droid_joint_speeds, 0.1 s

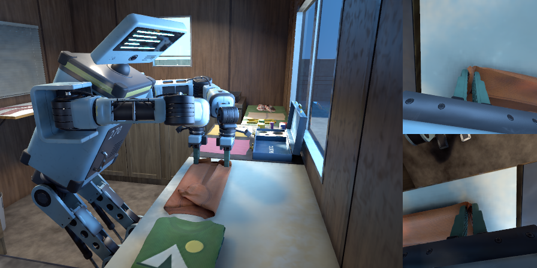R joints 122 -5 -103 90 -88 80 -82, 402 99 816, 0 -5 -100, 5 100 -5, 11. L joints 125 23 -108 91 -84 71 62, 535 86 816, 0 -5 -100, -7 -100 5, 10. Torso joints 360. Base. Camera 605 -1037 1256, -15 95 -27, 99 16 -1

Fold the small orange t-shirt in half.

[0.09, 0.01, -0.10, 0.05, 0.07, -0.11, 0.02, 0.93, 0.01, -0.06, -0.01, -0.02, -0.02, 0.02, 0.04, 0.93, 0.001, 0.000, 0.000, 0.00]
